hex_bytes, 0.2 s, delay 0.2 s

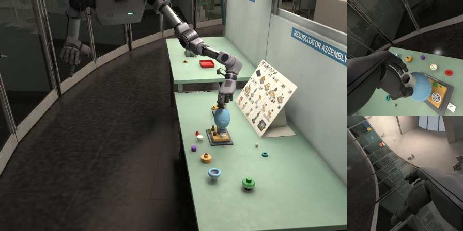R -476 444 1368, -1 65 -76, 39 -69 -61, 96, tips 15 -12 123, 26 105 124, 5 106 125, -16 106 122, -40 102 103. L 250 709 1514, 0 100 0, 45 0 89, 43, tips 14 -17 124, 23 -76 125, 5 -74 125, -12 -42 59, -28 -39 53. Base. Camera 916, -1 45 89, 100 2 0

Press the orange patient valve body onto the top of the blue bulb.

80080080080080080000080080080080080080080080080080080080080080080080080080080080080063780080080080481780080081380880181381A802807816800800800
